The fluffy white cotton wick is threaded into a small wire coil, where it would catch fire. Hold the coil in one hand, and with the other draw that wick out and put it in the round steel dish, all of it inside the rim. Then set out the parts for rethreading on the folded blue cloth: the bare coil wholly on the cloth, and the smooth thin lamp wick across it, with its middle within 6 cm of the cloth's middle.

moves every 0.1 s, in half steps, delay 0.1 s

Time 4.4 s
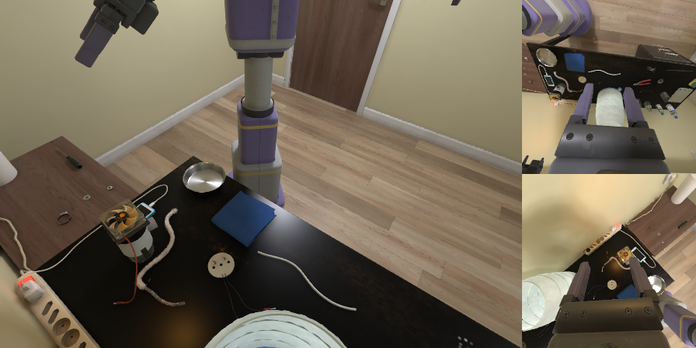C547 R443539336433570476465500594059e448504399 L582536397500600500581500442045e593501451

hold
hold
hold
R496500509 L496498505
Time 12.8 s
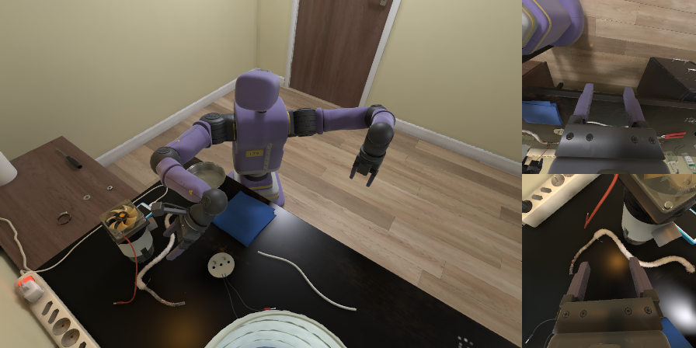C547 R442665337433570476465500594059e434637389 L581661397500600500581500442045e599633448

R493512483
R488522468499502498500e525498488
R485528453499504498500e539498484
R484530445497504499500
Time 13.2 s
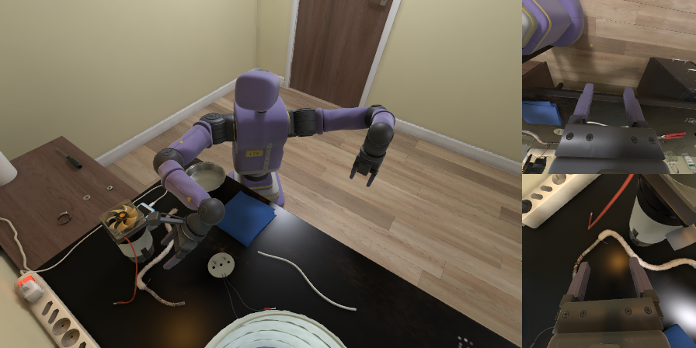C547 R441669332433571477467500594059e437637388 L581661397500600500581500442045e599633448

R481536444498504501500
R482540453500504500500
R482542464
R482542481497500499500
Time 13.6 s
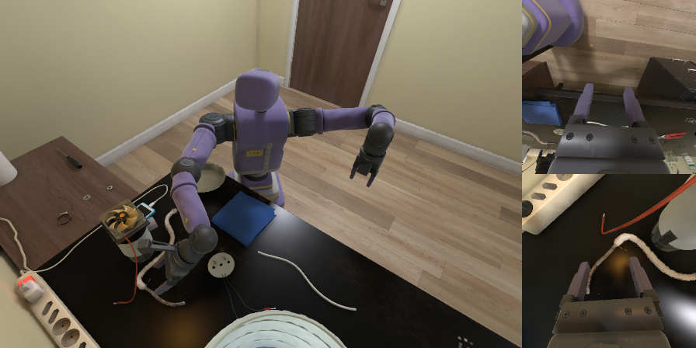C547 R437676321433571480470499595059e449641384 L581661397500600500581500442045e599633448

R483538494
R487528501
R490518503
R494510506
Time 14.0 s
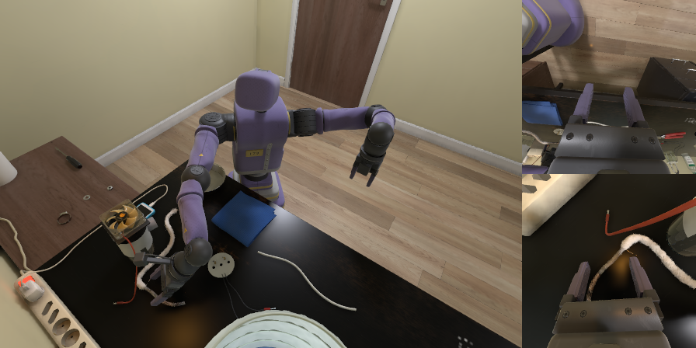C547 R434684317433571479471500596059e455646383 L581661397500600500581500442045e599633448

R498502508
hold
hold
hold
